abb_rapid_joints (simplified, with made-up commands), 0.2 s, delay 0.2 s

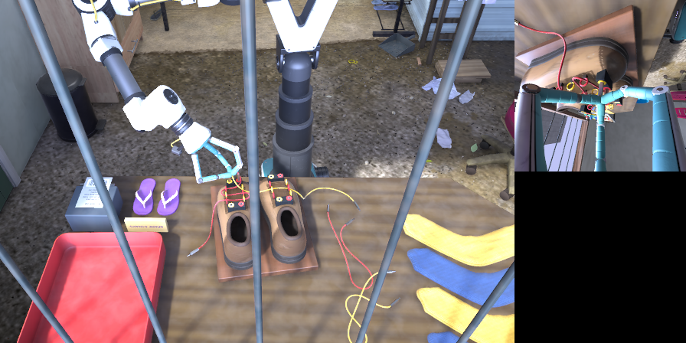R joints 71 90 -105 113 -54 28 38, 441 -257 908, 36 60 -71, -69 69 23, 0, tips 0 -4 165, 5 4 166, -4 3 167. Torso joints 398. Base. Camera 1298 -305 1835, -69 8 -72, 14 99 -2
MoveAbsJ [70.7,89.8,-104.7,112.9,-54.2,27.7,38.1], v10, fine, tool0;
g_MoveTo 0.0;
Set_thumb [0.0,-3.9,165.4];
Set_index [4.6,3.8,166.0];
Set_middle [-4.2,3.5,167.4];
Set_torso [397.5];
Set_base [0.0,0.0,0.0];

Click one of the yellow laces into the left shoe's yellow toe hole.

MoveAbsJ [70.9,90.3,-104.0,113.4,-54.2,28.6,38.7], v20, fine, tool0;
g_MoveTo 25.2;
Set_thumb [0.0,14.9,152.6];
Set_index [-18.9,-10.6,148.7];
Set_middle [19.4,-11.2,148.6];
Set_base [0.0,0.1,0.0];
